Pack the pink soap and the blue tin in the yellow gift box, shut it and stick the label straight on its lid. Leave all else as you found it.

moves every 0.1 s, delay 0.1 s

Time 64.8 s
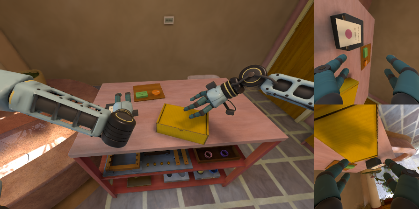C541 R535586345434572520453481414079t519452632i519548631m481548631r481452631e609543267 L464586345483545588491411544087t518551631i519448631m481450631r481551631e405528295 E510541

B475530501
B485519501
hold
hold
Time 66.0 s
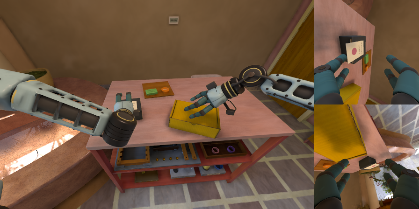C541 R535587345433572520453480414079t519452632i519548631m481548631r481452631e608543267 L465586345483545588491411544087t518551631i519448631m481450631r481551631e405528296 E510541

hold
R517499507t500507500i500495500m500494500r500508500 L500511499t500491500i500509500m500508500r500491500
R535500516500501500500t500509500r500510500 L500524500t500488500i500513500m500512500r500487500
R553500525t500504500i500495500r500504500 L500538501t500488500i500512500
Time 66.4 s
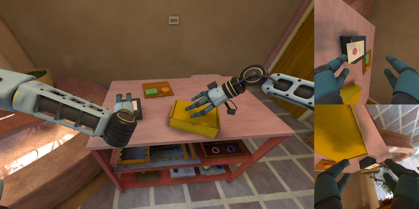C541 R539586347434572520453480414071t519458632i519545631m481545631r481457631e609544267 L465589345483545588491411544074t518545631i519454631m481455631r481545631e407529297 E510541

R561500530499502500500t500504500i500495500m500495500r500505500 L500546501i500511500m500510500r500489500e515519517
R562500530i500495500m500495500 L501546500500501500500i500504500m500503500r500497500
R556499526t500500499i500499500m500499500r500501500 L500540500t500492499i500512499m500511499r500489499
R539499517t500505499i500491500m500491500r500509499 L500527499t501500500i500499500m500499500r500501500
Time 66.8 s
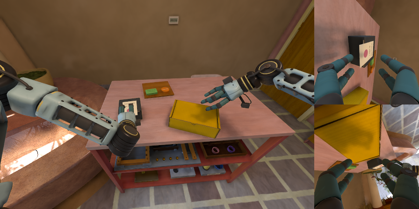C541 R558586357434572520452479415063t519461631i519541631m481540631r481461631e606546270 L465603346483545588491411544056t518537631i519464631m481463631r481536631e411535302 E510541

Rt500500499i500499500m500499500r500501500 L499515499t500501500
Rt500506500i500491500m500491500r500508500 Lm500496500
Rt500499500i500501500m500501500r500498500
hold
